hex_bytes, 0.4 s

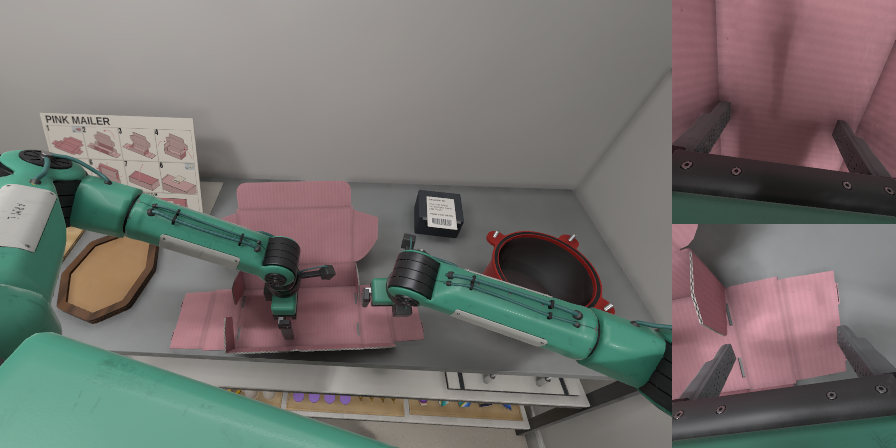R 124 654 338, -2 96 29, 100 1 2, 108. L -106 707 342, -1 100 1, 1 1 -100, 109. Base. Head 16 49. Camera 1522, 0 76 65, 100 0 0

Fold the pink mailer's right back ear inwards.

4919AC5C485752A7FF040800800800800800800000800800800800800
